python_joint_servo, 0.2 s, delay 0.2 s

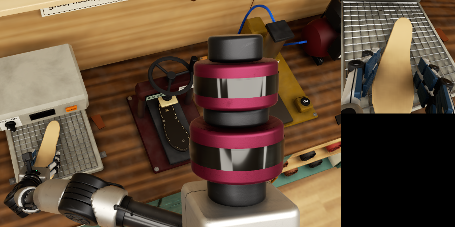R joints -52 88 59 105 -51 -44, 560 365 79, 71 -32 -63, -41 -91 0, 69. Torso joints 305. Camera -44 294 1430, 41 -26 -87, -35 -93 11
arm.servo_j([-0.909, 1.530, 1.023, 1.828, -0.892, -0.766])
arm.gripper.move(0.069)
torso.move(0.305)

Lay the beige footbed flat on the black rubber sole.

arm.servo_j([-0.870, 1.424, 1.341, 1.568, -0.829, -0.492])
arm.gripper.move(0.067)
